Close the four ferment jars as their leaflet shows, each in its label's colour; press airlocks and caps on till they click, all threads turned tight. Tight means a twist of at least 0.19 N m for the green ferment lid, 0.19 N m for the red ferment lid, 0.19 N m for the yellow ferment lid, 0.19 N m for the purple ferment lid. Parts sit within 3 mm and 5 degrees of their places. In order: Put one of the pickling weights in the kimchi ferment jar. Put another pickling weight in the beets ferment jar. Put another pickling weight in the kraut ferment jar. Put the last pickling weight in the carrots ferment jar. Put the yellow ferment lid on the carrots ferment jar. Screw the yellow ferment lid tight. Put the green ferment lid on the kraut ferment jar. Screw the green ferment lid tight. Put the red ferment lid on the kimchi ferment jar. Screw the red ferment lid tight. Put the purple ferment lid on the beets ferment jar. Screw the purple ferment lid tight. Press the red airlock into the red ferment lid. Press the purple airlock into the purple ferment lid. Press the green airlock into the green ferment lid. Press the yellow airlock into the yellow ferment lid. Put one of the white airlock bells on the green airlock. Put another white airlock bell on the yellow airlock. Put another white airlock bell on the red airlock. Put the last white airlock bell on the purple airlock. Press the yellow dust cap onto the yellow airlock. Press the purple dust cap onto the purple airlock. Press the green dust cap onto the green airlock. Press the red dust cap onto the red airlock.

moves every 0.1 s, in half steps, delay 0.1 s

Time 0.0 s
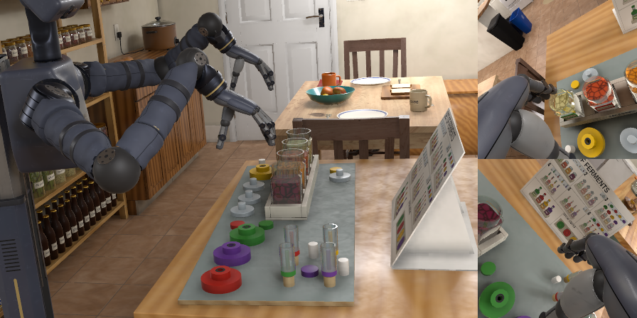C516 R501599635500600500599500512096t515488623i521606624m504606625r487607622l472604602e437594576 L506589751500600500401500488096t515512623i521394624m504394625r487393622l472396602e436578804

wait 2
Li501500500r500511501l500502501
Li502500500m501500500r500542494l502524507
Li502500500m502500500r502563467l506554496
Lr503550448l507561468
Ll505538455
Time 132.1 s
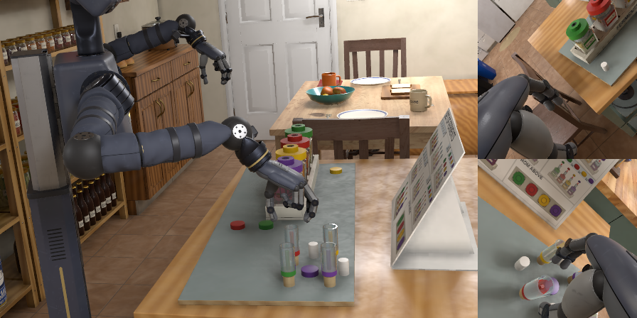C516 R524634600500600500599500487057t515511624i524583626m506583625r490541566l478539560e423586578 L475595837501600500410501544056t516489624i523418626m506418625r490460566l479461559e378569850

hold
hold
R499522498t500505500i500495500m500495500
R499544498
R499546498t500505500i500495500m500495500e503482498
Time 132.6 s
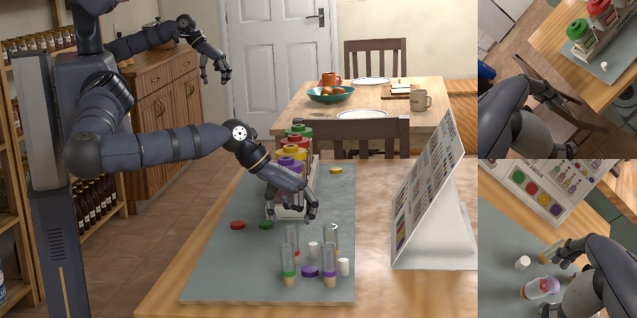C516 R523638600500600500599500487052t515513624i524580626m506580625r490541566l478539560e423585578 L474595837501600500410501544056t516489624i523418626m506418625r490460566l479461559e378569850

R500534500t500504500i500495500m500495500
R498520501t500504500i500495500m500495500
R500510500t500504500i500494500m500495500
Rt500504500i500494500m500495500
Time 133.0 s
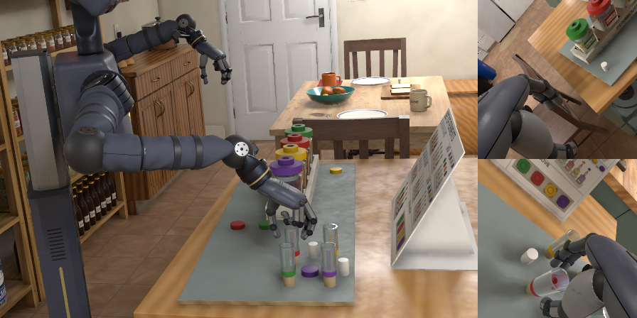C516 R523644600500600500599500487040t515518624i524574626m506574625r490541566l478539560e424583577 L475595837501600500410501544056t516489624i523418626m506418625r490460566l479461559e378568850

Rt500503500i500494500m500495500
Rt500503500i500494500m500495500
Rt500504500i500494500m500495500
Rt500504500i500494500m500495500
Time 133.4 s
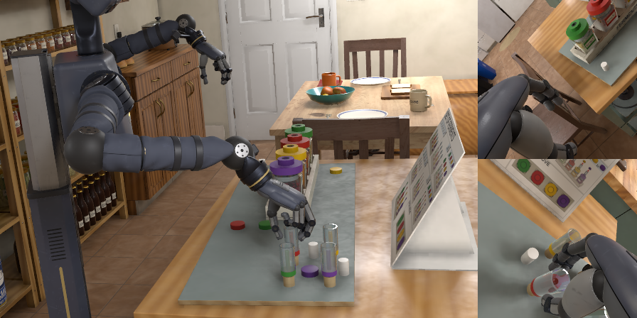C516 R524645600500600500599500487030t515522624i524566626m506568625r490541566l478539560e424583577 L475595837501600500410501544056t516489624i523418626m506418625r490460566l479461559e378568850

Rt500499500i500499500m500495500
Rt500501500i500497499m500499500
Rt501514497i499492498m500495498r500500499l501500499
Rt503528492i498487496m500490495r500500497l501500497
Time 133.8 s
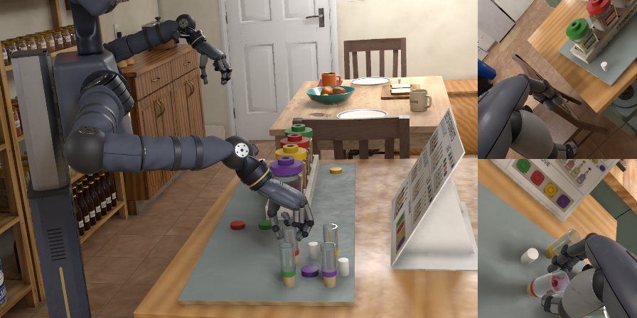C516 R524644600500600500599500487028t515521624i524564626m506564626r490541566l478539560e424583577 L475595837501600500410501544056t516489624i523418626m506418625r490460566l479461559e378568850

R498498501t504536487i497483494m499485493
R498484501t504533488i497482493r500500497l501500497
R500466500t504533488i497480493m499485493r500500497l501501497
R501436504t503530489i497482493m500487494
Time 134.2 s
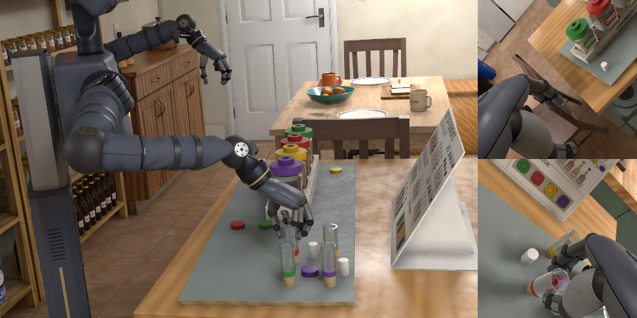C516 R523642600500600500599500487023t515525624i524564626m506563625r490540562l479539556e423583577 L475595837501600500410501544056t516489624i523418626m506418625r490460566l479461559e378568850

R501410514t503524493i497485495m500490496r500501497l500500498
R503398539498498501500t503525492m500489496l500500498
R507402566t504529490i497483494m499488495r500501497l500500498e540488502
R511416591500498500500t504532488i497481493m499486493l500501498
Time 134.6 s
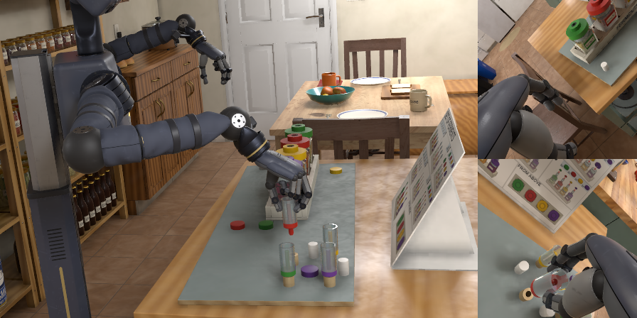C516 R524623606500600500599500487024t515525624i524564626m506563625r490541559l479540553e427581577 L474595837501600500410501544056t516489624i523418626m506418625r490460566l479461559e378568850

R513434607500498500500t504533488i496480493m499485493r500501498
R512452618l500501499
R513466622500496500500r500501499l500501499
R513476625
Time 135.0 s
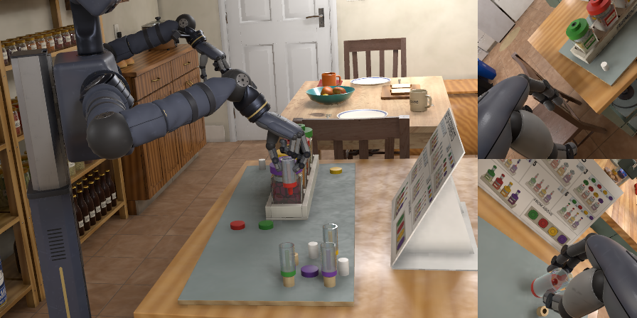C516 R526610629501600500599499488023t514525624i524564626m505563625r490542557l478541552e443572580 L475595837501600500410501544056t516489624i523418626m506418625r490460566l479461559e378568850

R513482625501498502500e595440539
R513484625501498502500e597436551
R513484625e595438562
R513484625500496500500e594442576
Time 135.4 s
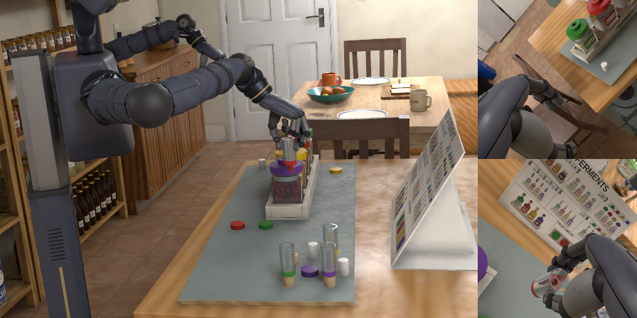C516 R528606657500600500600500490023t514525624i524564626m505562625r490543556l478541551e464559592 L475595837501600500410501544056t516489624i523418626m506418625r490460566l479461559e378568850

R513484625
R511484627
R512484628502498499500t504530489i497481493m501488495
R513484625502496499500t505533487i497480492m501486494e563462606
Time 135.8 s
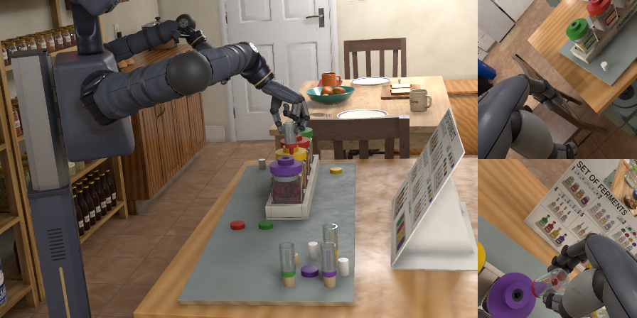C516 R531603684500600499600500492023t514525624i524564626m505562625r490543556l478541551e482549612 L475595837501600500410501544056t516489624i523418626m506418625r490460566l479461559e378568850

R513484625t504530489i497481493m501488495l500501500e554464610
R513482625t504532488m500487494e548474615
R511486627500498500500t503525492i498484494m500490496e541484616
R513490625500496500500t503524493e532490618
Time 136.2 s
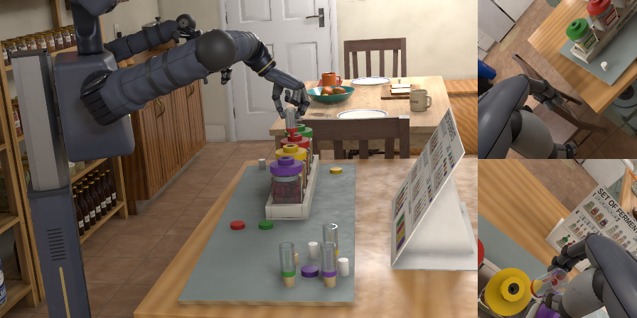C516 R533599712500600500600500494023t515525624i524564626m506563625r490543556l478542551e492543637 L475595837501600500410501544056t516489624i523418626m506418625r490460566l479461559e378568850

R513496622t503527491i497483494m499489495e522496615
R511508607t504531489i496482493m499487494e515506603
R507520586t504534487i496480492m499486493e510514584
R505526552m500486494e506514549
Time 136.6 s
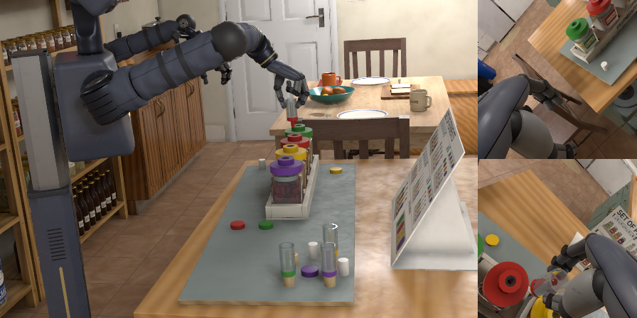C516 R535600737500600499600500495023t515525624i524563626m506563625r490543556l478542551e496544660 L475595837501600500410501544056t516489624i523418626m506418625r490460566l479461559e378568850

R503526520t504531489i497482493m500488495
R501516502t504527491i497483494m500489496
Rt504524493i497485495m499491497
Rm499491496
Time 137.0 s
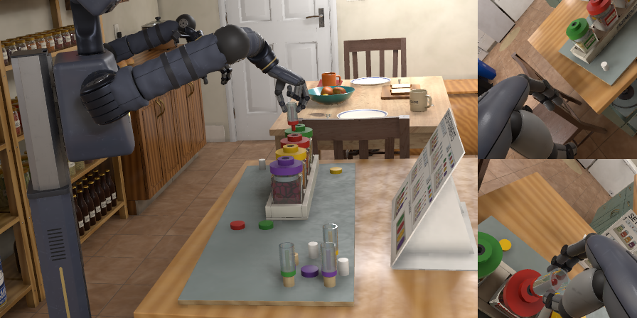C516 R536604742500600499600500495023t514525624i524563626m507563625r490543556l478542551e496546663 L475595837501600500410501544056t516489624i523418626m506418625r490460566l479461559e378568850

hold
R502502499
R503504498502500503500
R506510495
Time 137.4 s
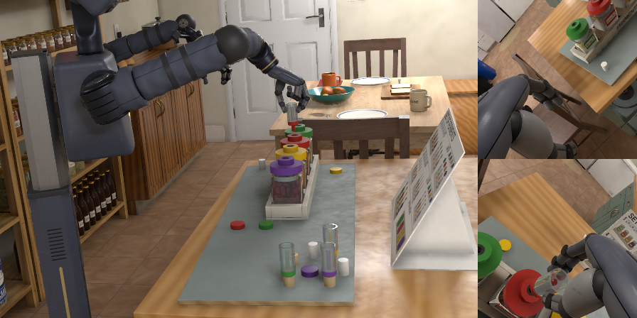C516 R536605742500600500600500495024t515524624i524564626m506563625r490543556l478542551e497546663 L474595837501600500410501544056t516489624i523418626m506418625r490460566l479461559e378568850

R505518496502498503500
R500526497
R499530498500500500500
R500536500
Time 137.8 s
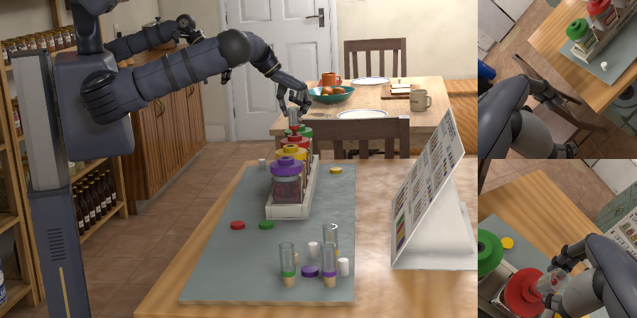C516 R536609741498600501600502496024t515524624i524564626m506563625r490543556l478542551e498549662 L475595837501600500410501544056t516489624i523418626m506418625r490460566l479461559e378568850

R500538500
R500534500
R499534498t503528491i497483494m500490497
R500528500t503531490m500487495e501504504
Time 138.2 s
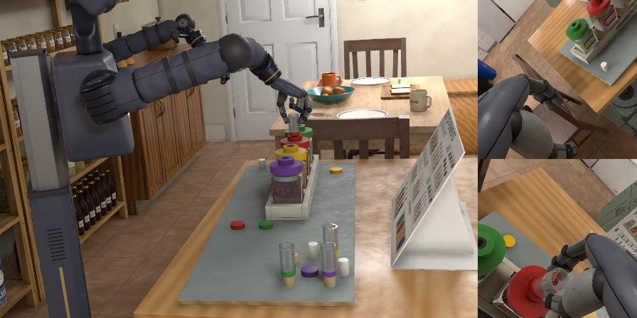C516 R536613741499600502600501496023t515525624i524564626m506563624r490543556l478542551e498551662 L474595837501600500410501544056t516489624i523418626m506418625r490460566l479461559e378568850

R500514500t503533488i497481493m500486494
R500500500
R500500500
R500500500
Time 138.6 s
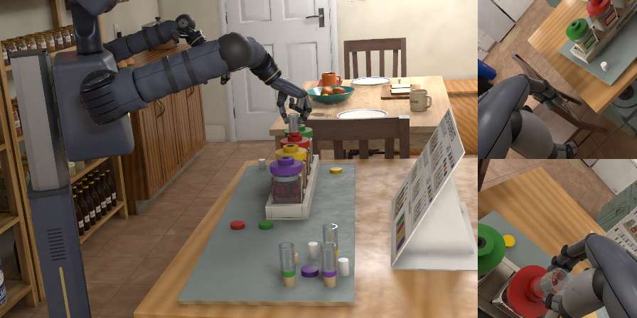C516 R536612741498600501600502496023t515525624i524563626m506562624r490543556l478542551e498550662 L475595837501600500410501544056t516489624i523418626m506418625r490460566l479461559e378568850

hold
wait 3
Rt502518495i498490497m500493497
R500498500t500499500i500499500m500499500
Rt500499500i500501500m500501500
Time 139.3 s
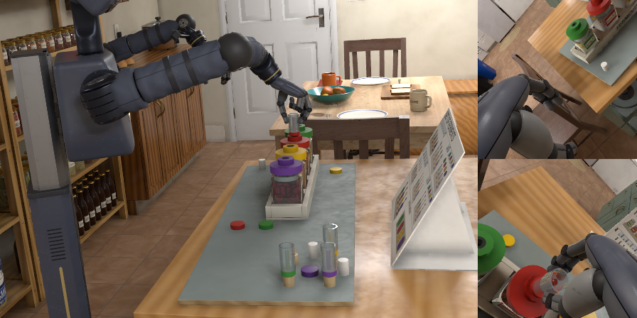C516 R536612741498600501600502496025t515524624i524564626m506563625r490543556l478542551e498550662 L475595837501600500410501544056t516489624i523418626m506418625r490460566l479461559e378568850

R500496500t500498500i500503500m500503500
R498484501t500497500i500504500m500504500
R499464498t500494500i500510500m500508500r500499502l500499501
R499434496t500490500i499513499m500513500r500499504l501498504
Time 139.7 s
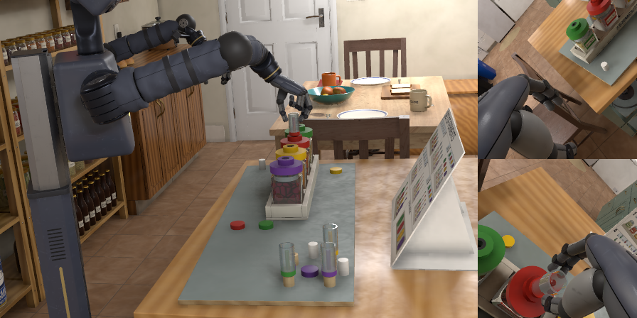C516 R536609741498600501600502496034t515519624i525569626m506568625r490542557l478542551e497548662 L475595837501600500410501544056t516489624i523418626m506418625r490460566l479461559e378568850

R500408487t500494500l500499503e484454487
R502404458r500499506l501498505e480450462
R502414425r500499505l500500503
R501446395t500501500r500499505l500500503
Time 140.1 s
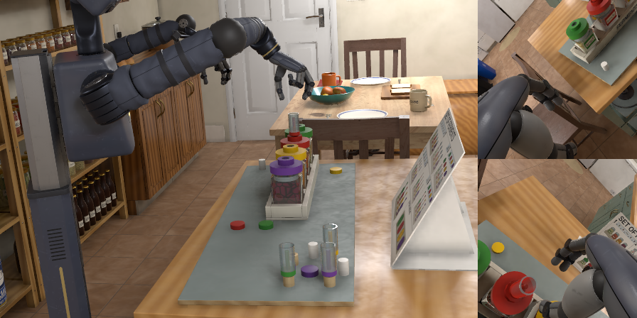C516 R537590733498600501600502496051t515513624i524580625m506579625r490541563l478540557e494539653 L474595838501600500410501544056t516489624i523418626m506418625r490460566l479461559e378568850

R501478376500498500500r500500502l500500502
R502506371r500500501e472512382
R501522372r500500501e465518385
R500530375l501500501
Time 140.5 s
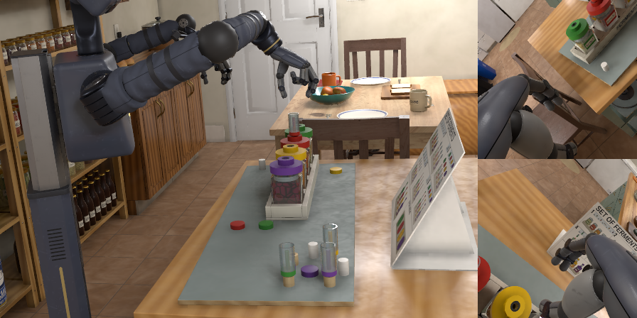C516 R537589705499600501600501496050t515514624i524580625m506579625r490540566l478540559e488542628 L475595837501600500410501544056t516489624i523418626m506418625r490460566l479461559e378568850

R501534376
R503536375497498500500l501499501
R502536374e439544403
R502536374e432542411
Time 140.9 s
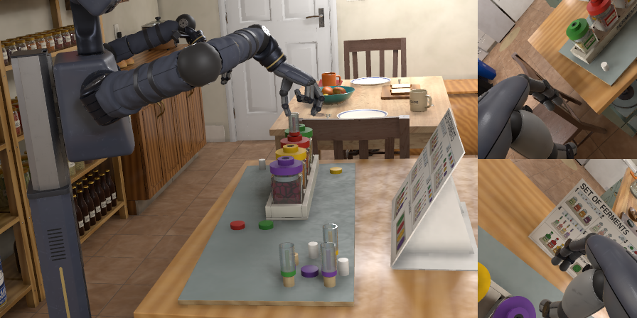C516 R538596678499600500600501497050t515514624i524580625m506579625r490540566l479539560e477551605 L475595837501600500410501544056t516489624i523418626m506418625r490460566l479461559e378568850

R500534375500500500500e428544422
R501534376
R501534376
R503534375499498498500
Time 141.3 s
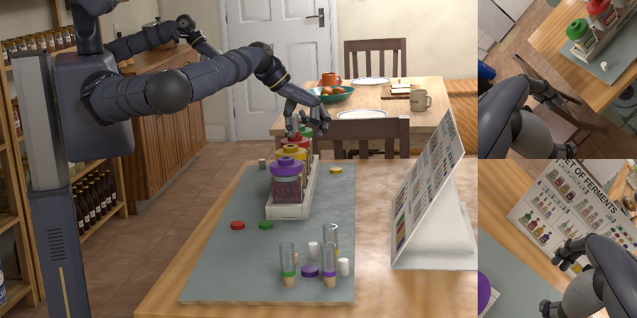C516 R539604651499600501600501498050t515514624i524580625m506579625r490540566l479539560e462562590 L474595837501600500410501544056t516489624i523418626m506418625r490460566l479461559e378569850

R502536374
R500536375
R500534375
R501534376
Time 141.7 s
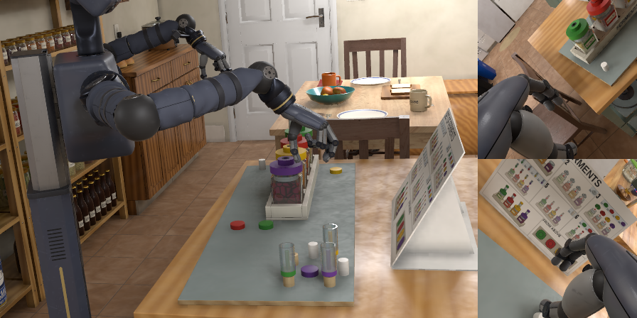C516 R539612624499600500600501499050t515514624i524580625m506579625r490540566l479539560e447571581 L474595837501600500410501544056t516489624i523418626m506418625r490460566l479461559e378569850

R503534375
R500536375499498498500
R500536375
R501540376
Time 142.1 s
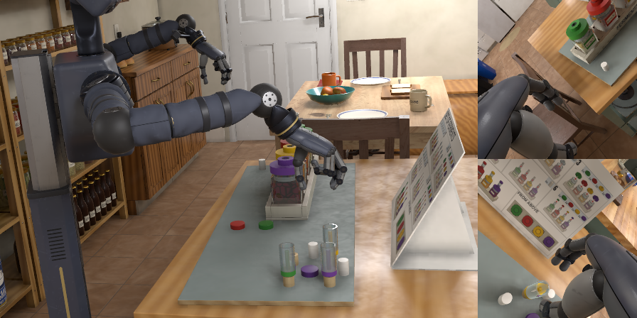C516 R540619597500600500600500500050t515514624i524580625m506579625r490540566l479539560e438575579 L475595837501600500410501544056t516489624i523418626m506418625r490460566l479461559e378569850

R502546384
R502552399
R501552420
R501544453
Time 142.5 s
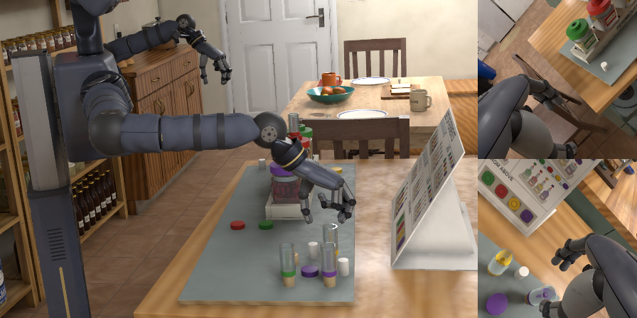C516 R541630575500600500600500500050t515514624i524580625m506579625r490540566l479539560e438575579 L475595837501600500410501544056t516489624i523418626m506418625r490460566l479461559e378569850

R501532482
R500516497
hold
hold
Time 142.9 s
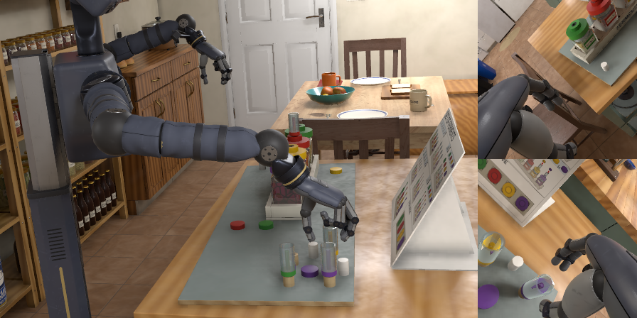C516 R541635572500600500600500500050t515514624i524580625m506579625r490540566l479539560e439575579 L475595837501600500410501544056t516489624i523418626m506418625r490460566l479461559e378569850

R498524501t500504500i500496500m500496500
R500546503t500505500i500495500
R500546503t500505500m500495500
R500534500t500504500i500496500m500496500
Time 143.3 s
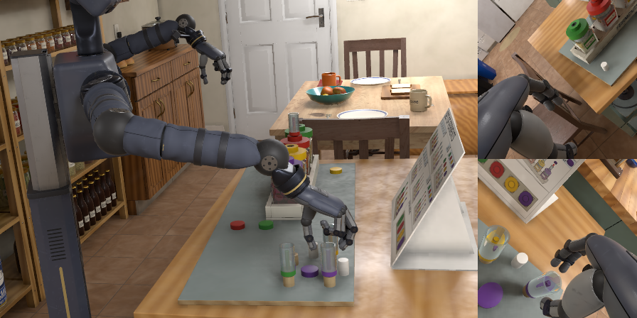C516 R541642572500600500600500500041t515519624i523575625m506575625r490540566l479539560e440575579 L475595837501600500410501544056t516489624i523418626m506418625r490460566l479461559e378569850

R500520500t500504500i500496500m500496500
R500510500t500504500i500496500m500496500
Rt500504500i500496500m500496500
Rt500504500i500496500m500496500
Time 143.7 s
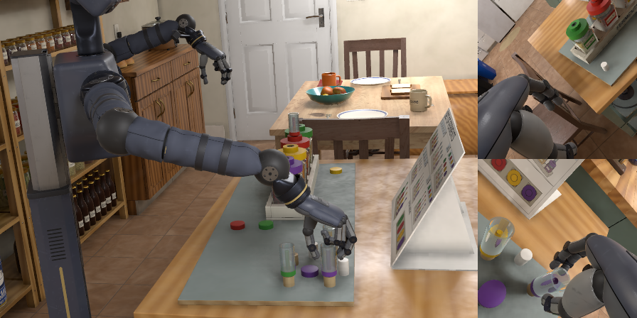C516 R541645572500600500600500500032t515523624i523570625m506570625r490540566l479539560e441575580 L474595837501600500410501544056t516489624i523418626m506418625r490460566l479461559e378569850

Rt500504500i500496500m500496500
Rt500505500i500496500m500496500
Rt500499500i500501500m500496500
Rt501506498i500498499m500498499
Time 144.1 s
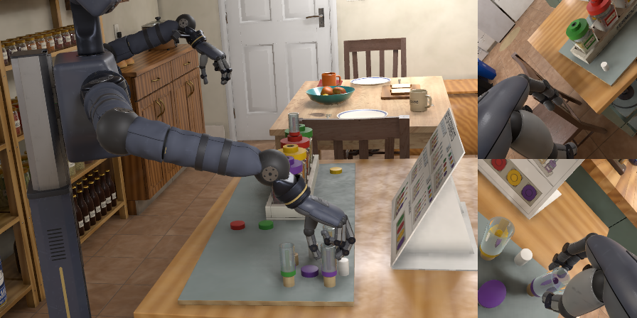C516 R541645572500600500600500500027t515525625i524568625m506566625r490540566l479539560e441575580 L475595837501600500410501544056t516489624i523418626m506418625r490460566l479461559e378569850

Rt502520494i499491498m500493497r500500497l500500498
R498498501t503531489i498486496m500488495l500500497
R498486501t502524493i498488497m500490496r500500497l501500497
R498468501i498487497m499489496r500500497l501501497
